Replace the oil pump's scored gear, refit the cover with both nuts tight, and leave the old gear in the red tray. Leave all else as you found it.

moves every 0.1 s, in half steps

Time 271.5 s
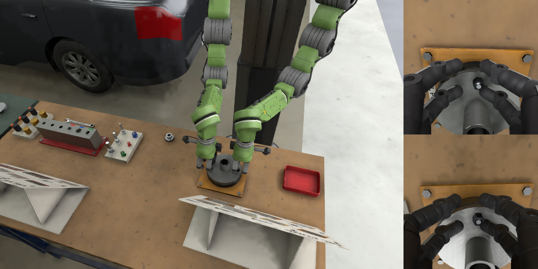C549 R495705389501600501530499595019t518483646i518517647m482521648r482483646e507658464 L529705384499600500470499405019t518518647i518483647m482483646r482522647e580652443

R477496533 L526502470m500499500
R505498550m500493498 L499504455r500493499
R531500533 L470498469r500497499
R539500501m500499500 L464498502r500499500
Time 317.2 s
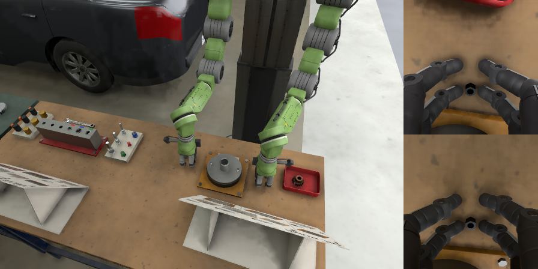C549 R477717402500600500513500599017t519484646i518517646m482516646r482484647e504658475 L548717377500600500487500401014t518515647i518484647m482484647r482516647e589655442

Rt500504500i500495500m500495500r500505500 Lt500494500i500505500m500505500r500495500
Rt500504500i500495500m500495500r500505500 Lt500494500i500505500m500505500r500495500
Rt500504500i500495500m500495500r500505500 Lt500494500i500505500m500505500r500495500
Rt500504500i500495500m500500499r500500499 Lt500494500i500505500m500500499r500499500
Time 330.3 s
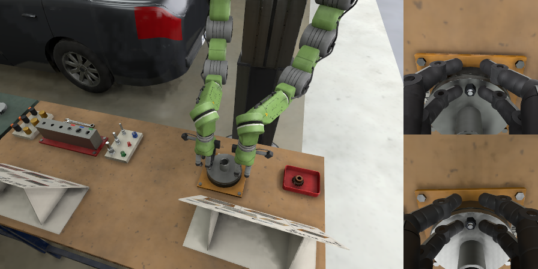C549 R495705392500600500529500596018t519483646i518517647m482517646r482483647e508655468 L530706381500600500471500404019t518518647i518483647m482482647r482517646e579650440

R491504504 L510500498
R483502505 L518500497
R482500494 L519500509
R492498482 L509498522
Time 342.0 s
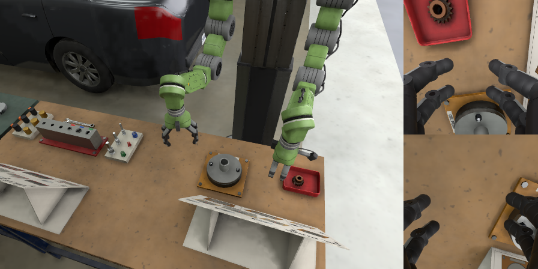C549 R469689409501600500600499501084t519447647i518547647m482549647r482453647e501653474 L562691370499600500455499411040t518528647i518472647m482472647r482528647e591648439

R399498554501564502500t500508500i500489491m500489494r500511492e480498504 L607488471499492498500e536506487
R399500554501564502500t500508500i500488486m500488489r500512486 L609488470501492497500
R402500556501562502500t500508496i500489487m500488486r500511487 L609488470499492498500
R402498556501562502500t500508492i500489492m500489489r500511491 L609490470499494498500
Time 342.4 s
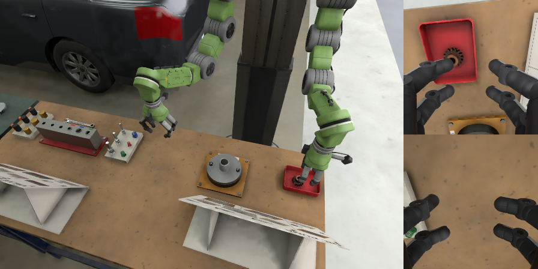C549 R447689421500600500590500456058t519458645i518531632m482533634r482469632e493653477 L584689364499600500460500408040t518528647i518472647m482472647r482528647e599649436

R399498554501562502500t500508489i500491497m500490494r500509496 L607488471500494500500
R399498554501562502500t500511487i500496499m500497498r500503499 L608488469500492500500
R399498554501562502500t500511491i500497500m500496500r500503500 L608488469499492498500
R401498554501564502500t500509495m500497500 L609488470499492498500
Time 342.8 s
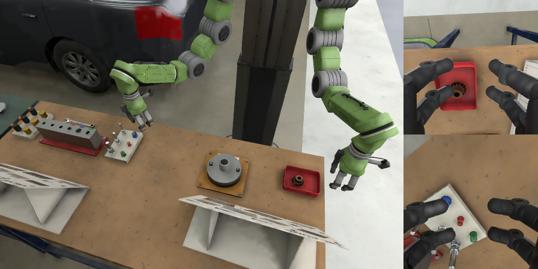C549 R426689432501600500561500421038t519471631i518525631m482526631r482474630e483653478 L607687357499600500465500406040t518528647i518472647m482472647r482528647e607647431

R401498554501564502500t500506499 L607488471499492498500
R402496556501562502500t500495504i500496499m500497499r500503499 L602488473499492498500
R402496556499562503500t500504499i500488495m500488495r500512495 L591488475499494498500
R400498556499562503500t500503499i500501500m500499500r500500501 L570490482499496498500
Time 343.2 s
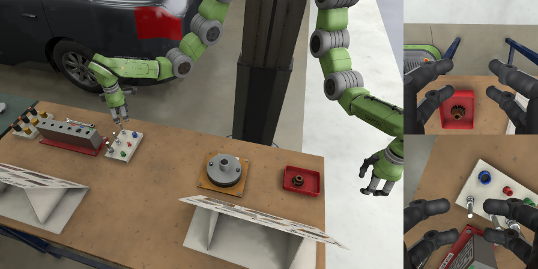C549 R404689443501600500519500402029t519474632i518518628m482519628r482481628e470649479 L628685351499600501469501405040t518528647i518472647m482472647r482528647e616643425

R401498554501562502500i500503501m500503501r500497501 L545494488
R407496551501558502500 L522496495497498499500
R415498546499554503500i500503501m500503501
R436498535499540503500
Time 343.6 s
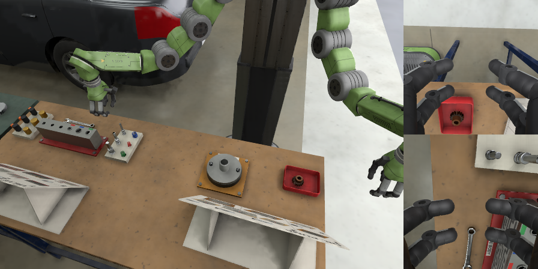C549 R385689453501600500478501403031t519476631i518523630m482524630r482476630e457641481 L632684349500600500470500404040t518528647i518472647m482472647r482528647e618642423

R460496523499526503500
R483496511499512503500
hold
Re501482497
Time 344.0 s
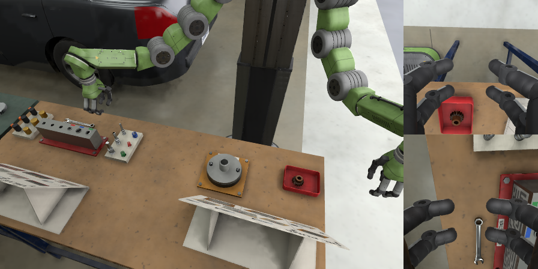C549 R381689455500600500470500405032t519476631i518524631m482524631r482476630e453638482 L631684349500600500470500404040t518528647i518472647m482472647r482528647e618642423

L503500503
hold
hold
L501498502 B501497500
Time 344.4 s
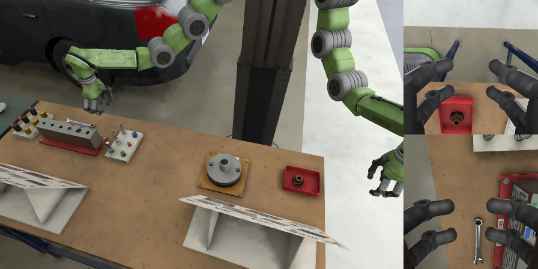C549 R381689455500600500470500405032t519476631i518524631m482524631r482476630e453638482 L632684349500600500470500404040t518528647i518472647m482472647r482528647e618642423

B502486500
R500500500 B504472500
B505461500
B506455499
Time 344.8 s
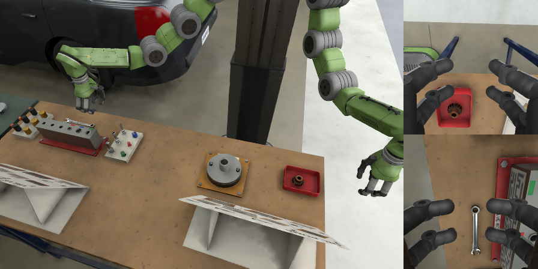C549 R370688457500600500470500405032t519476631i518524631m482524631r482476630e443638483 L621685351499600500470500404040t518528647i518472647m482472647r482528647e608642424

B506455499
B505461500
B504473500
L517504499501500502500 B502487500
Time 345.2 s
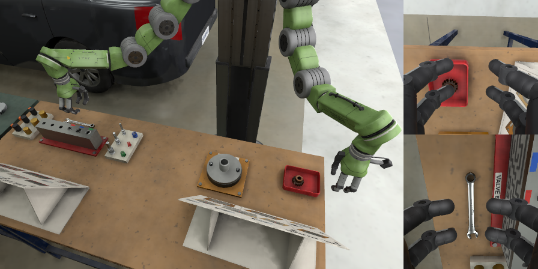C549 R352691460501600500470500405032t519476631i518524631m482524631r482476630e427638486 L602683354501600500470500405040t518528647i518472647m482472647r482528647e592642427

hold
hold
hold
hold
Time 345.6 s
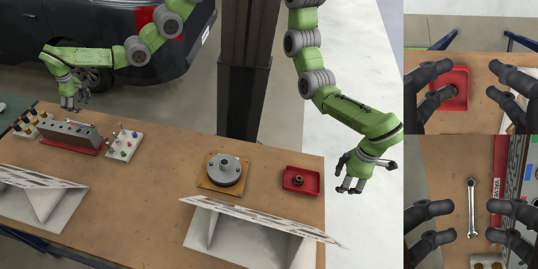C549 R356688459500600500470500405032t519476631i518524631m482524631r482476630e427639486 L606685353499600500470500404040t518528647i518472647m482472647r482528647e592642427

hold
L491496504
hold
R505496502
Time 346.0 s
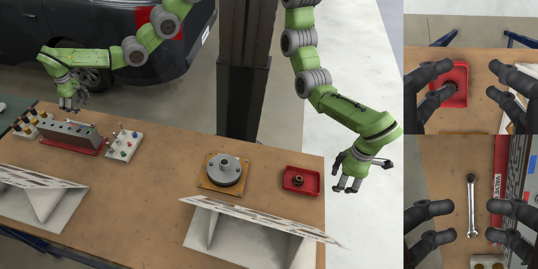C549 R354690460501600500470500405032t519476631i518524631m482524631r482476630e426638486 L604684354500600500470500405040t518528647i518472647m482472647r482528647e591642427

hold
hold
R503510501
R501528502
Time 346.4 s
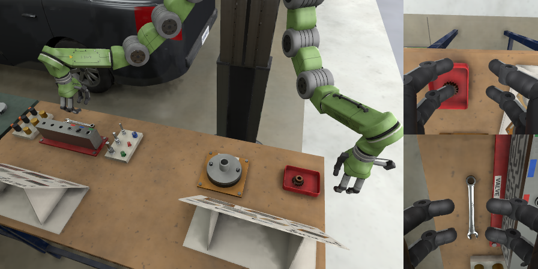C549 R355691460500600500470500405032t519476631i518524631m482524631r482476630e426638486 L605684353500600500470500405040t518528647i518472647m482472647r482528647e592642427

R501552502
R501566502
R503574501
R504570500
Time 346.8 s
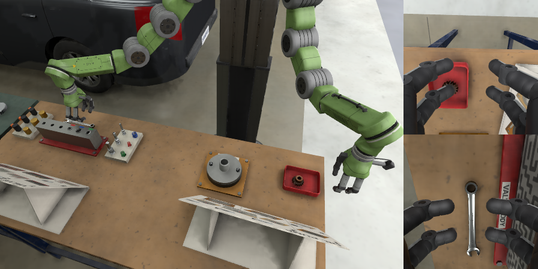C549 R355705460501600500470500405032t519476631i518524631m482524631r482476630e427640486 L604684353500600500470500405040t518528647i518472647m482472647r482528647e591642427

R504554500
R503534501
R503514501
R503504501
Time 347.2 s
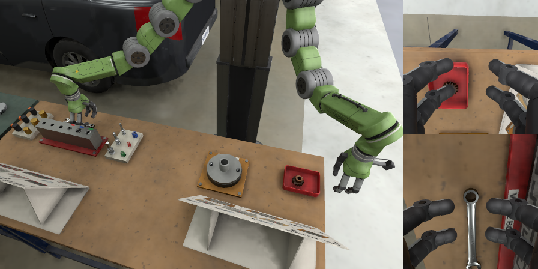C549 R355712459500600500470500405032t519476631i518524631m482524631r482476630e427640486 L605684353500600500470500405040t518528647i518472647m482472647r482528647e591642427

hold
hold
R501510502
R499524503
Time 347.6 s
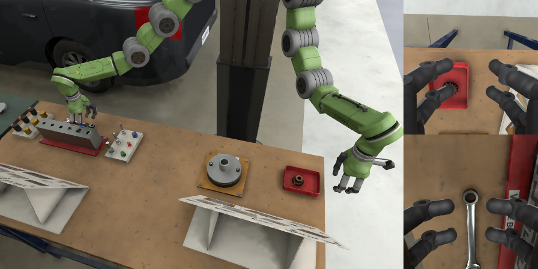C549 R355714459500600500470500405032t519476631i518524631m482524631r482476630e427639486 L605684353500600500470500405040t518528647i518472647m482472647r482528647e591642427

R499534503
R499534503
R501530502
R503520501
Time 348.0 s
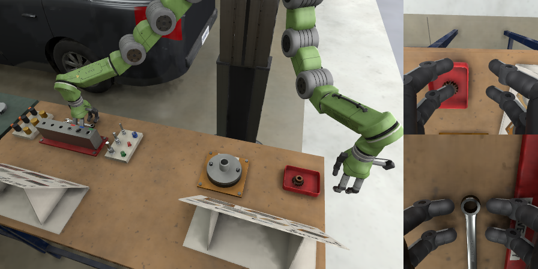C549 R354721459501600500470500405032t519476631i518524631m482524631r482476630e424636485 L604684353500600500470500405040t518528647i518472647m482472647r482528647e591642427

R503508501
R505506502
hold
hold
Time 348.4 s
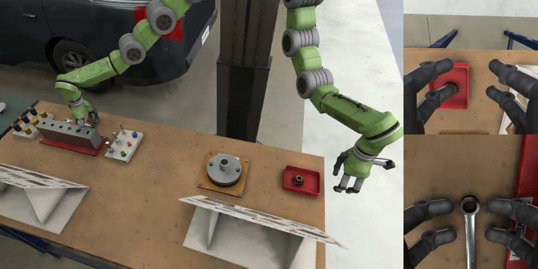C549 R354721459500600499470499405032t519476631i518524630m482523630r482476630e423635485 L605684354500600500470500405040t518528647i518472647m482472647r482528647e591642427

Rt500504499i500498500m500498500r500502500
Rt500506499i500496500m500496500r500505500
Rt500506500m500496500
Ri500496500m500496500r500505500
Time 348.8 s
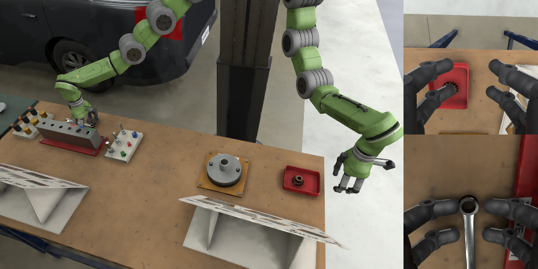C549 R354721459500600499470499405022t519482630i518520630m482520630r482480630e423636485 L605684353500600500470500405040t518528647i518472647m482472647r482528647e591642427

Ri500496501m500496501r500505501
Rt500502500i500496501m500496500r500505500
Ri500496500m500495500r500505500
Rt500503500i500495500m500495500r500505500
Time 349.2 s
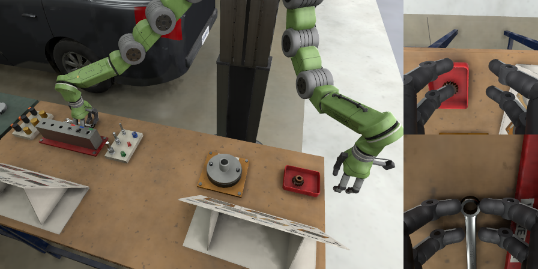C549 R354722459500600500470500405017t519484630i518516630m482515630r482486630e423635485 L605684353500600500470500405040t518528647i518472647m482472647r482528647e591642427

Rt500498500i500500501m500495500r500505500
Ri500501500m500495500r500505500
Rt500500499i500499500m500499500r500501500
Rt500507497i500490495m500491495r500509495
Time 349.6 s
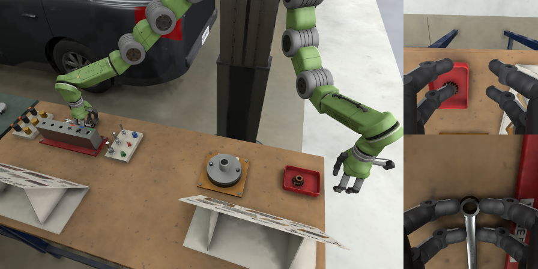C549 R354721459500600500470500405017t519483630i518516631m482512631r482488631e423635485 L605684354500600500470500405040t518528647i518472647m482472647r482528647e591642427

Rt500514493i500480488m500482488r500518488
Rt500516491i500476484m500477483r500523483
R503498503m500478485r500522485
R503484503
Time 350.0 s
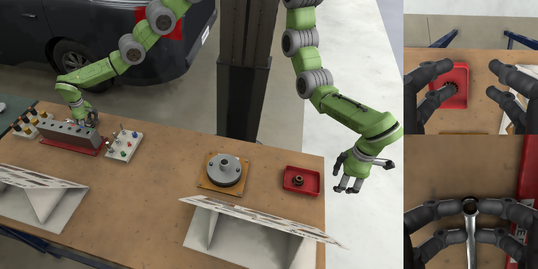C549 R354721459500600500470500405013t519485630i518514630m482511629r482489629e423635485 L605684353500600500470500405040t518528647i518472647m482472647r482528647e591642427

R503468503
R503448501
R503430501
R503408501
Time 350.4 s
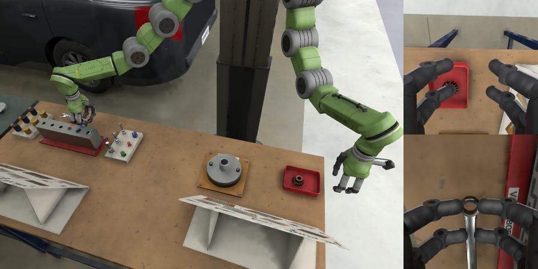C549 R354710459500600500470500405013t519485630i518514630m482511629r482489629e427639486 L604684353500600500470500405040t518528647i518472647m482472647r482528647e591642427

R506394500
R523396493500492500500
R547410483502480499500
R576442469501468497500
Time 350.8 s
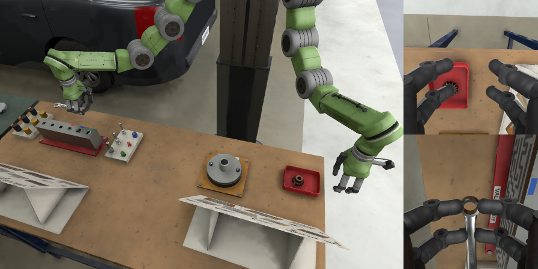C549 R360690457499600499479499402013t519485630i518514630m482511629r482489629e430642486 L604684354500600500470500405040t518528647i518472647m482472647r482528647e591642427

R597474458501458497500
R607494456501454497500
R607498456501454497500
R607500456501454497500t500515490i500476484m500479486r500522486
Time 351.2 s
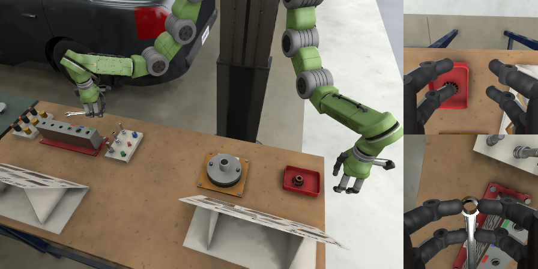C549 R382689448500600500511500401013t519485630i518514630m482511629r482489629e444650485 L605684353500600500470500405040t518528647i518472647m482472647r482528647e591642427

R607500456501454497500
R607500454501454497500
R607498456500454500500
R607498456500452500500
